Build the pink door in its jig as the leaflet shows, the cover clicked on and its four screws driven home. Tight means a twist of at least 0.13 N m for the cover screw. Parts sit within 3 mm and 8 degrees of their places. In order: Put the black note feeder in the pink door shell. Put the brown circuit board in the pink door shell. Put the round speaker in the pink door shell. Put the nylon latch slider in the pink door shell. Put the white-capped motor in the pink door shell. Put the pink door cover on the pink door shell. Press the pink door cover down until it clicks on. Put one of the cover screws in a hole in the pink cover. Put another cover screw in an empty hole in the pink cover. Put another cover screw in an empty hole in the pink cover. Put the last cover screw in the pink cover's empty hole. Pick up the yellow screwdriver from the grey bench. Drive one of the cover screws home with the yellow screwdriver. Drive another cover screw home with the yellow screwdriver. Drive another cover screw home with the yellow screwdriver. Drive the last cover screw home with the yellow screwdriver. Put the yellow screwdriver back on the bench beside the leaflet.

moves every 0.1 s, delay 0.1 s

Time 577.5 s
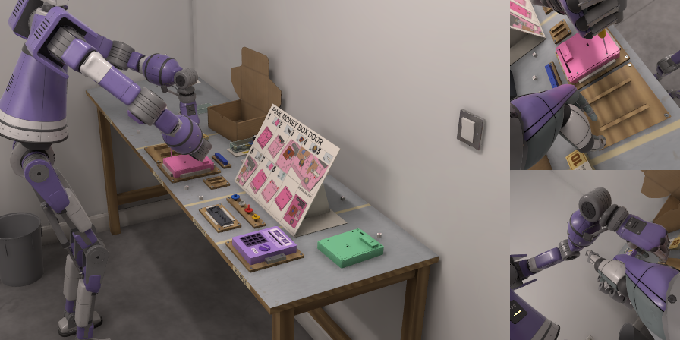C526 R407739835401493513513490599000t566594580i523544559m505542550r488541547e415697769 L429763876470582549457443570018t515476624i515430625m507457574r490460566e372696903

R496512498500501500500
R496509501500507500500
R497508504499514501500
R500507507499521503500
R502507510499526504500
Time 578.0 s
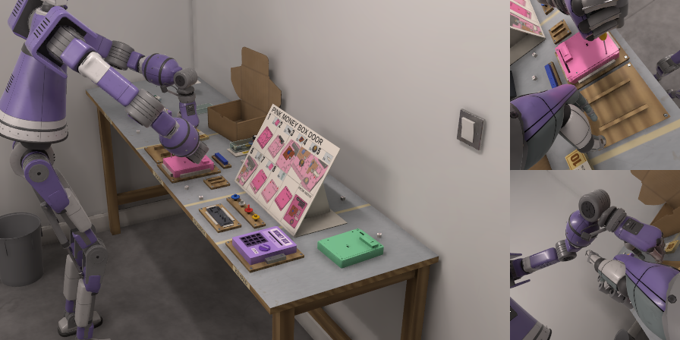C526 R406741836403497522522488597000t567594580i523544559m506542550r488541547e413697765 L429763876470582549457443570018t515476624i515430625m507457574r490460566e371696902

R503507512500531504500e481503470
R505507513500536504500e476506470
R508507513501538505500e471510473
R510507513501539505500
R511507511501539505500
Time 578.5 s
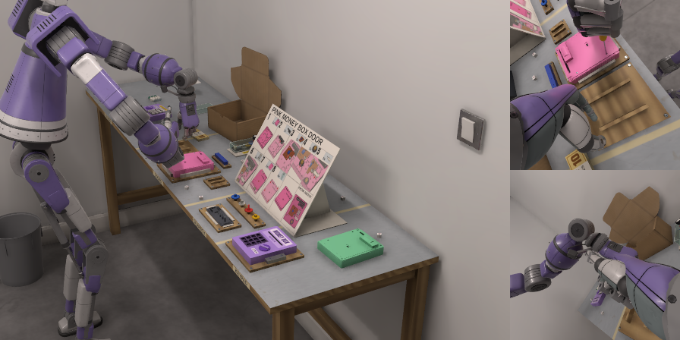C526 R410741846435496576575486564000t566594580i523544559m506542550r488541547e400699746 L429763876470582549457443570018t515476624i515430625m507457574r490460566e371696902

R513507509502539504500
R515507508502540504500
R516507506502540504500
R516507504503540504500
R516508501503539503500e441539529
